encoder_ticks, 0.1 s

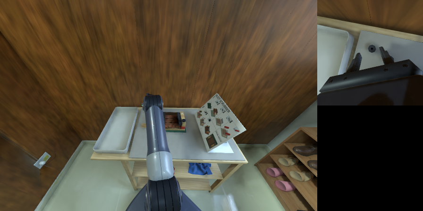R joints 39 70 43 17 38 149, 660 -437 887, 50 -17 -85, -32 -95 1, 56. Torso joints 527. Base. Camera 1 88 1566, 54 -58 -61, -73 -68 0
2493,2841,2540,2238,2480,3741,56,527,0,0,2048

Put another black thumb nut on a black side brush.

2494,2861,2542,2249,2450,3744,56,527,0,0,2048
